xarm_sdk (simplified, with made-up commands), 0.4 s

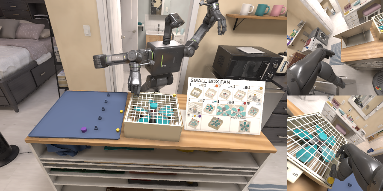R 404 -395 140, 0 0 -100, 93 -35 0, 15, tips 17 26 107, 17 68 108, 7 44 74, -10 41 66, -21 39 60. L 261 238 442, 0 0 -100, -100 0 0, 96, tips 15 12 123, 21 -106 124, 4 -106 125, -13 -107 122, -28 -104 102. Base. Camera 1130 -682 640, -76 34 -55, 39 92 3
right.set_servo_cartesian([403.8, -395.4, 139.6, -179.9, -0.2, 69.2])
right.set_gripper_position(130)
right.move_thumb(16.9, 26.0, 106.6)
right.move_index(17.1, 67.7, 107.7)
right.move_middle(6.5, 43.7, 74.1)
right.move_ring(-9.8, 40.7, 65.6)
right.move_little(-20.9, 38.9, 59.6)
left.set_servo_cartesian([261.2, 238.4, 442.2, 179.9, 0.0, -90.1])
left.set_gripper_position(850)
left.move_thumb(15.0, 12.0, 123.1)
left.move_index(21.1, -105.6, 124.2)
left.move_middle(4.0, -106.2, 125.3)
left.move_ring(-12.6, -106.9, 121.5)
left.move_little(-28.1, -104.4, 102.2)
base.move(0.0, 0.0, 0.0)

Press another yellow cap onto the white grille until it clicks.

right.set_servo_cartesian([379.5, -484.5, 88.8, -180.1, 0.2, 66.8])
right.move_thumb(16.9, 25.5, 106.7)
right.move_index(16.9, 68.2, 107.9)
right.move_middle(6.5, 43.9, 73.6)
right.move_ring(-9.8, 40.8, 64.8)
right.move_little(-20.6, 38.7, 59.7)
left.set_servo_cartesian([261.3, 238.3, 442.1, 179.9, 0.1, -90.1])
base.move(-0.1, -0.1, 0.0)
